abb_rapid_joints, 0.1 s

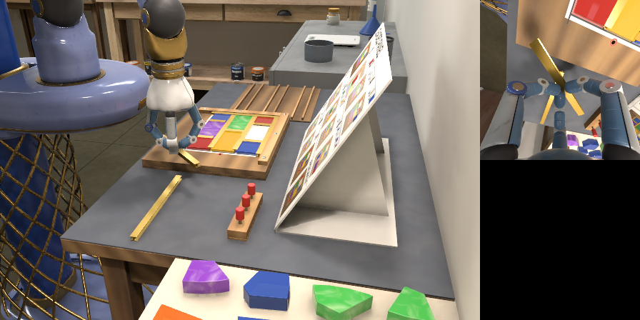R joints 21 31 -10 120 10 31 -28, 403 -194 61, -1 0 -100, 99 -17 -1, 6, tips 0 -8 132, 14 8 132, -7 4 133. Torso joints 585. Base. Camera 739 -929 435, -24 86 -45, 97 26 -2
MoveAbsJ [20.8,30.7,-10.1,119.5,9.5,30.8,-28.0], vmax, fine, tool0;
g_MoveTo 5.9;
Set_thumb [0.0,-8.2,132.3];
Set_index [14.4,8.4,132.1];
Set_middle [-7.1,3.6,132.5];
Set_torso [585.4];
Set_base [0.0,0.0,0.0];

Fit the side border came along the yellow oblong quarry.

MoveAbsJ [17.2,31.5,-6.5,117.7,6.7,31.4,-38.3], vmax, fine, tool0;
g_MoveTo 2.3;
Set_thumb [0.0,-6.9,131.3];
Set_index [13.0,7.7,131.3];
Set_middle [-5.1,2.8,131.3];
